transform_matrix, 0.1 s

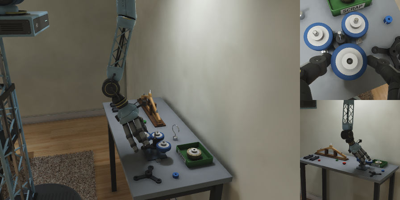R 614 -203 116, 51 -17 -84, -28 -96 3, 65, tips 0 -47 176, 30 95 176, 0 41 178, -30 95 176. Camera 448 -1281 743, 17 91 -38, 98 -18 1
matrix: 0.815 -0.275 0.510 0.614 -0.216 -0.961 -0.173 -0.203 0.537 0.031 -0.843 0.116; gripper: 0.065; thumb: 0.000 -0.047 0.176; index: 0.030 0.095 0.176; middle: 0.000 0.041 0.178; ring: -0.030 0.095 0.176

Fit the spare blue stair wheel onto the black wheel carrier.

matrix: 0.815 -0.276 0.510 0.614 -0.217 -0.961 -0.173 -0.203 0.538 0.030 -0.842 0.089; gripper: 0.050; thumb: 0.000 -0.031 0.173; index: 0.030 0.094 0.176; middle: 0.000 0.018 0.173
